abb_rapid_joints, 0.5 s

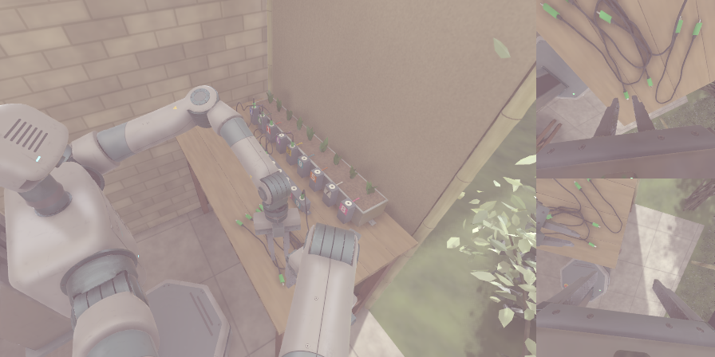R joints -4 116 15 124 -63 84 -143, 407 -446 260, 0 0 -100, 0 -100 0, 128. L joints 105 -9 -105 88 -70 61 151, 478 -242 109, -7 -21 -97, 87 -50 4, 30. Torso joints 634. Base. Camera 219 -554 885, 40 56 -73, 81 -59 -1
T_ROB_R: MoveAbsJ [-4.4,115.8,15.5,123.7,-62.9,84.0,-143.2], vmax, fine, tool0;
T_ROB_R: g_MoveTo 128.0;
T_ROB_L: MoveAbsJ [104.8,-8.9,-104.9,87.9,-70.1,61.5,150.8], vmax, fine, tool0;
T_ROB_L: g_MoveTo 30.4;
Set_torso [633.9];
Set_base [0.0,0.0,0.0];

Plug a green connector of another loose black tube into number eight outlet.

T_ROB_R: MoveAbsJ [-4.3,115.7,15.4,123.7,-62.9,84.1,-143.3], vmax, fine, tool0;
T_ROB_L: MoveAbsJ [97.1,-0.8,-107.7,97.2,-79.1,38.4,170.0], vmax, fine, tool0;
T_ROB_L: g_MoveTo 30.9;
Set_base [0.1,0.0,0.0];
